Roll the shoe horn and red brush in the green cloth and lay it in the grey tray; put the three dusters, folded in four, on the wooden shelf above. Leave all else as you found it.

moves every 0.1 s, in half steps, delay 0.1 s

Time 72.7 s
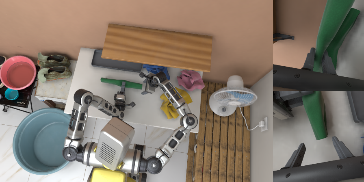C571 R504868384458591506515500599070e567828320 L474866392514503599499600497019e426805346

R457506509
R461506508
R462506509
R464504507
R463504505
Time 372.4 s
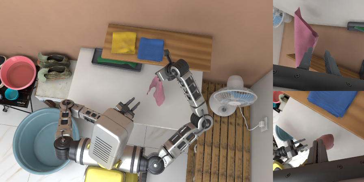C571 R524786373465590527579513560002e574783312 L496843354563526573424500565032e395840341

L523512499509484490500
L524512500511484491497
L523510502511484491500
L523510505512484492500
L522510506511484494500
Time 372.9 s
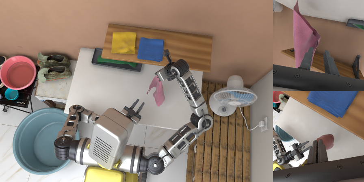C571 R524786373465590527579513560002e574783312 L502846354553512584415501553029e407849335

L522510509511484494497
L520508510511484497500e542506490
L519508509511486497500e538502491
L515504508508488497500
L512504505507492498500
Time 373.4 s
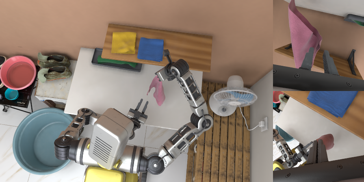C571 R524786373465590527579513560002e574783312 L508848356540500592408500540026e419851332

L507502504504494498500
L503502503503496500500
hold
hold
hold
